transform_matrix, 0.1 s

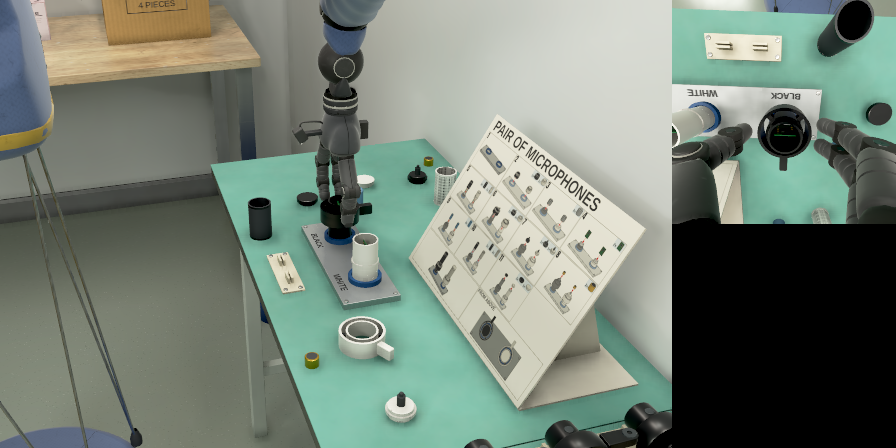R 637 -174 888, -1 0 -100, 12 99 0, 83, tips 0 -54 177, 15 52 178, -15 52 178. Base. Camera 138 -1417 1576, 32 82 -48, 93 -37 0
matrix: -0.993 0.118 -0.011 0.637 0.118 0.993 -0.003 -0.174 0.011 -0.005 -1.000 0.888; gripper: 0.083; thumb: 0.000 -0.054 0.177; index: 0.015 0.052 0.178; middle: -0.015 0.052 0.178
base: 0.000 0.000 0.000

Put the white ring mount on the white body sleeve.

matrix: -0.984 0.179 -0.012 0.635 0.179 0.984 -0.001 -0.180 0.012 -0.004 -1.000 0.918; gripper: 0.084; index: 0.015 0.053 0.178; middle: -0.015 0.053 0.178
